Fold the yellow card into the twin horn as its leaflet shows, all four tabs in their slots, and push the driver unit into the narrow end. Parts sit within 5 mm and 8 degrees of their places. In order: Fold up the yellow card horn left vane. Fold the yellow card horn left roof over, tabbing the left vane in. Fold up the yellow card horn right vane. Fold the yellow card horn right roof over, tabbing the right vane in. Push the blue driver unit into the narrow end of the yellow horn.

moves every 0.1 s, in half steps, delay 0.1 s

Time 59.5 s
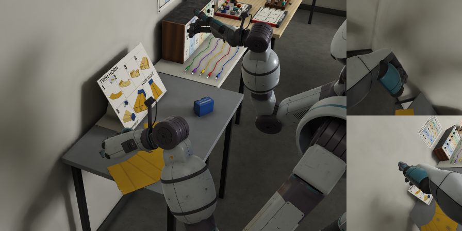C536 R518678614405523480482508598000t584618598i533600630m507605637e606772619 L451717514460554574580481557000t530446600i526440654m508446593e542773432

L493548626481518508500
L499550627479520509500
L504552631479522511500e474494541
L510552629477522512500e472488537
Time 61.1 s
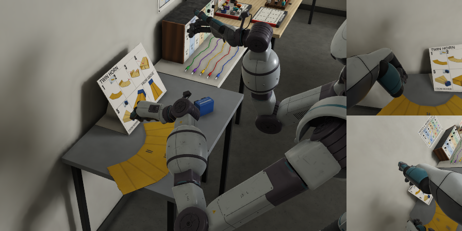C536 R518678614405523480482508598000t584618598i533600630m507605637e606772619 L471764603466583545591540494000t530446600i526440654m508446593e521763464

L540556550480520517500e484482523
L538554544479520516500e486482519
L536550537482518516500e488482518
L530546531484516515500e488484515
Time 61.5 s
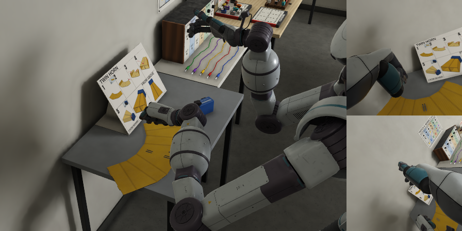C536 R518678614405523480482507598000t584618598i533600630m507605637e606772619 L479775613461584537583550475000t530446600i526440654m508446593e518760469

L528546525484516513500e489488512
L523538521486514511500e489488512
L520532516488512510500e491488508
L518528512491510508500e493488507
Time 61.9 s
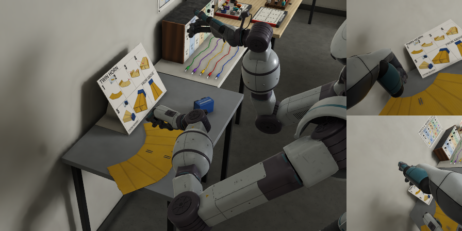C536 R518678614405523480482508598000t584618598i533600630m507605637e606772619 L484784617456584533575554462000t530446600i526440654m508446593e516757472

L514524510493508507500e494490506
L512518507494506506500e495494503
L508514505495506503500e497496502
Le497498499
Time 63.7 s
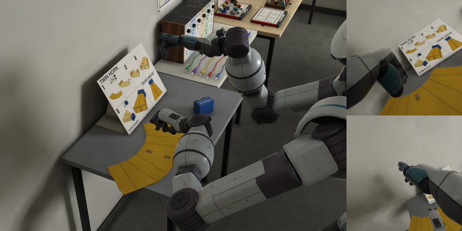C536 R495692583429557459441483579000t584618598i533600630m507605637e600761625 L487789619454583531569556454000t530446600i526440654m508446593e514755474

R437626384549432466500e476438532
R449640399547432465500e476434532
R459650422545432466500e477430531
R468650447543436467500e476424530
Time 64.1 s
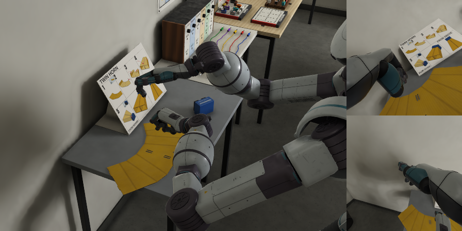C536 R483718559466585460409481537000t584618598i533600630m507605637e594749631 L487789619454583531569556454000t530446600i526440654m508446593e514755474

R474642474537440469500e476420525
R478632500531444470500e476420522
R480616525529448474500e479420519
R479600545524456478500e480420517
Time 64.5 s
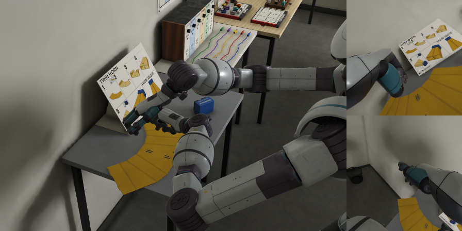C536 R479748552501598479400499493000t584618598i533600630m507605637e589733635 L487789619454583531569556454000t530446600i526440654m508446593e514755474

R478582562520462483500e483420514
R476568577516468485500e487424513
R474550586514474489500e489426509
R473538591512480492500e491434508
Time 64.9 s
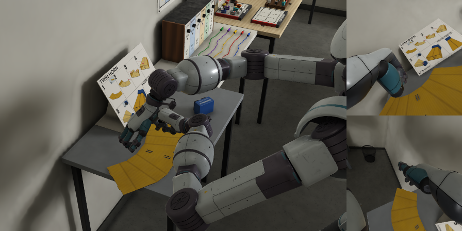C536 R476764562517598495406515468000t584618598i533600630m507605637e585717638 L487789619454583531569556454000t530446600i526440654m508446593e514755474

R473522591509484496500e495440508
R476512587509486499500e497446507
R478504576507490500500e498454504
R482500564506494501500e498464504
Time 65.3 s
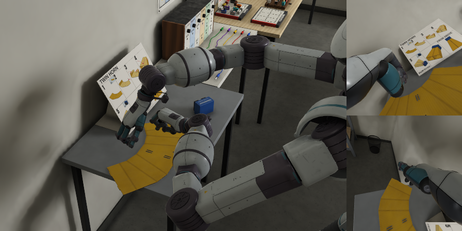C536 R471771583522597507413523456000t584618598i533600630m507605637e583704639 L487789619454583531569556454000t530446600i526440654m508446593e514755474

R487498549506496501500e499472503
R490498533e499482503
R495498515e500490500
Re501496502
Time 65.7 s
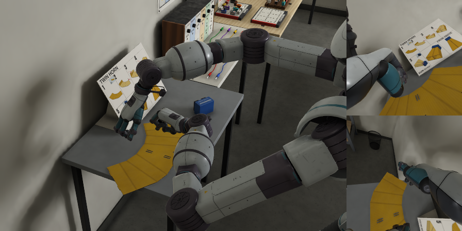C536 R468771594522597511415524454000t584618598i533600630m507605637e583698639 L487789619454583531569556454000t530446600i526440654m508446593e514755474

hold
hold
hold
hold
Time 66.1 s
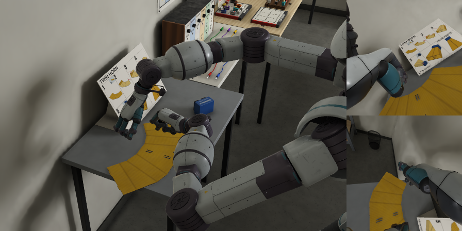C536 R468771594521597511415524454000t584618598i533600630m507605637e583698639 L487789619454583531569556454000t530446600i526440654m508446593e514756474

hold
R501528490500498500500 L498520497
R500558478 L496540493
R500592464 L494566487e514518489
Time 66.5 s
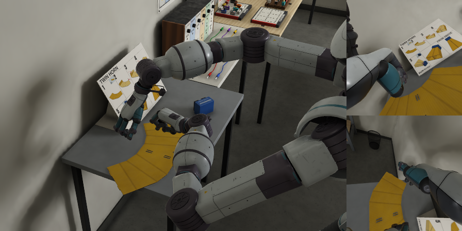C536 R468771594521597512415524454000t584618598i533600630m507605637e583699639 L487789619454583531569556454000t530446600i526440654m508446593e514756474

R497600459 L491572487e516518487
R498604456 L490574485501500502500e516520487
R500602460 L493574485e517524489
R500582467 L494560487e513520491
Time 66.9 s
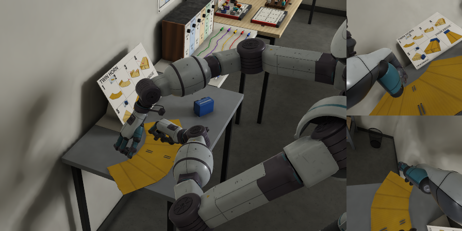C536 R468792586522597512415525453000t584618598i533600630m507605637e580709633 L485803617453583531569556454000t530446600i526440654m508446593e518760472

R499556477 L495540492
R500530488 L500522496
R502514496
hold
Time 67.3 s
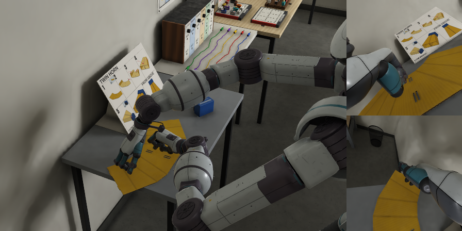C536 R468805581522597512415525453000t584618598i533600630m507605637e579717629 L484813615453583531569556454000t530446600i526440654m508446593e520763470

hold
hold
hold
L500510500
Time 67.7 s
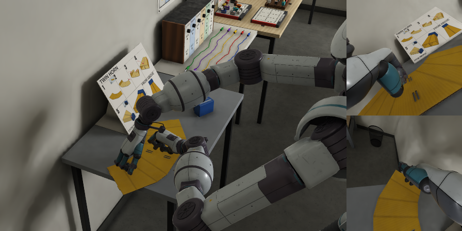C536 R468805581521597512415524453000t584618598i533600630m507605637e579717629 L484813615453583531569556454000t530446600i526440654m508446593e520763470

L501522502
L502536503
L500538504
L501534502e505508508
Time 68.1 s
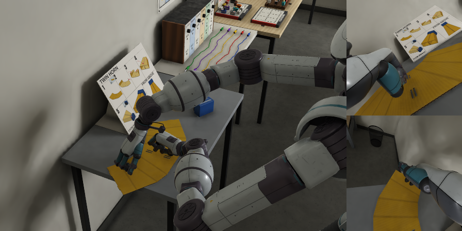C536 R468805581521597512415524453000t584618598i533600630m507605637e579717629 L484816615453583531569556454000t530446600i526440654m508446593e521765471

L502524503
L511514517
L525514534
L536512553
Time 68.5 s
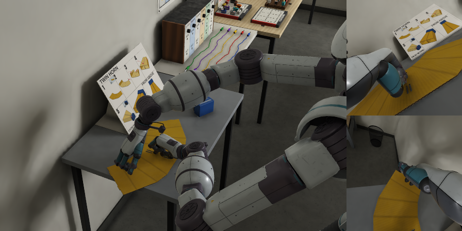C536 R468805580521597512415524453000t584618598i533600630m507605637e579717629 L485820616453582531569557455000t530446600i526439654m508446593e522766473

L546512563i501503499e516520561
L548512567i501504499e516518566
L546512563i501505498e517518563
L538512552i501505498e517518551
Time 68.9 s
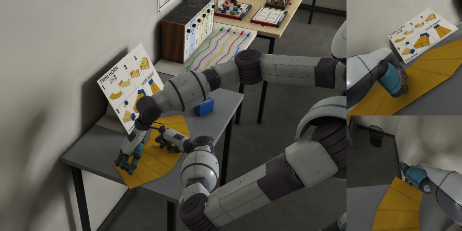C536 R468805581521597512415524453000t584618598i533600630m507605637e579717629 L491820625453582531569557455000t530445600i525437655m508446593e525770483

L529512538e513512539
L517512522i502511496
Li502513496
L504512502
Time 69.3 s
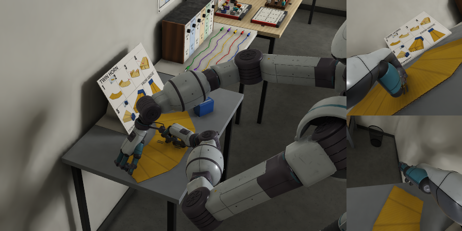C536 R468805581521597512415524453000t584618598i533600630m507605637e579716629 L498820635452582531569557455000t530445600i525436655m508446593e527772491

hold
Li501509497
R498506501 L502504503
R498518501 L499488506i502509497
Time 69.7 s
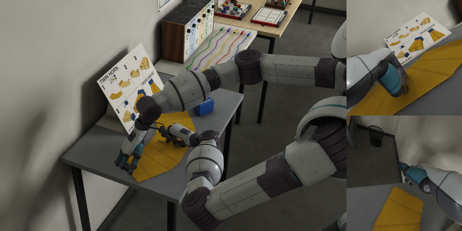C536 R468805581521597512415524453000t584618598i533600630m507605637e579717629 L498820635452582531569557455000t530445600i525438654m508446593e527772491

R500530500 L495472484498498501500i501509497
R500532500e498512494 L492462443496494505500e482484454
R501532497e500512493 L492468403494492509500i499500500e480482425
R502532496501498502500e499516491 L494484385492492510500i500497501e487484413
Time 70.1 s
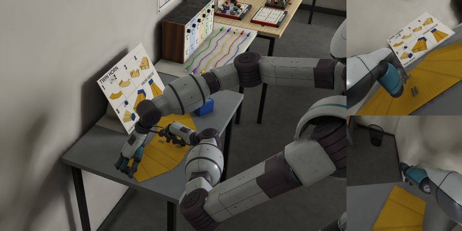C536 R468811581521597512415524453000t584618598i533600630m507605637e579719628 L497815628450582529569557455000t530446600i526444652m508446593e526771488

R504534495e501520490 L494496380492490510500e496490410
R502534499500498500500e501518490 L493502383492490510500i500499500e500488412
R502536499 L494512387492490510500e502490415
R500534500 L493526390492490510500e508492421
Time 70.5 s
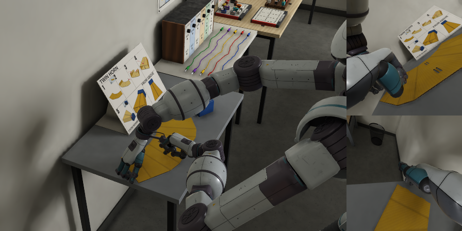C536 R468817580521597512416524452000t584618598i533600630m507605637e579723626 L495813604443579522567560457000t530446600i526441654m508446593e524768469

R502530499 L494534413494492509500i500499500e511498443
R502524499500498500500 L498542453e511506474
R502518499 L500536488
Rm500501501
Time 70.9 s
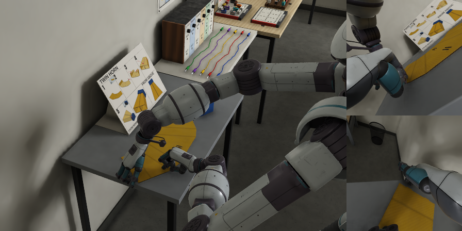C536 R468822580521597512416524452000t584618598i533600630m507604636e579726624 L494819590439577517566562458000t530446600i526441653m508446593e525767457

Li499499500
L498510501
Rm500502502 Li500499500
R503508501
